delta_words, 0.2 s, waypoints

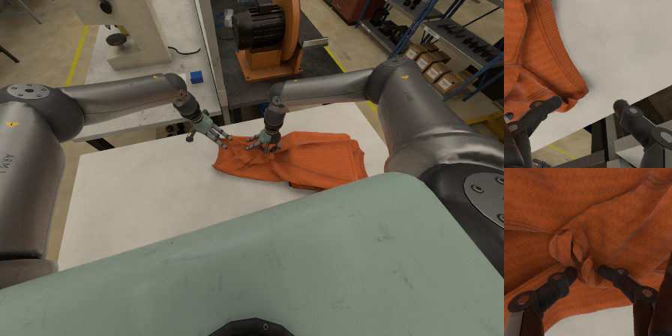R 75 696 445, -4 100 1, -98 -4 19, 23, tips 0 -21 145, 23 98 134, 0 19 147, -23 101 130. L -194 642 487, 14 98 16, -86 4 51, 61, tips 0 40 145, 23 -103 129, 0 -39 147, -23 -103 129. Base. Camera 738, 0 90 44, 100 0 0

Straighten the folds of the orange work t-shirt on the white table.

R down 1 close 8t500504500i500505495m500495500r500502499 L right 0 tipaway 0 open 1t500501500i500500500r500500500 B500500500
